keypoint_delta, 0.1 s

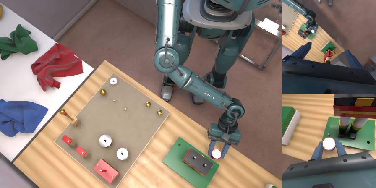R 296 926 81, -16 71 -68, -97 0 23, 38. L 486 451 123, 0 100 0, 99 0 -10, 110. Base. Camera 1767, 0 94 34, 100 0 0

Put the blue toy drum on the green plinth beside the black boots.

R498500496491500501510500497 L500500500 B500500500
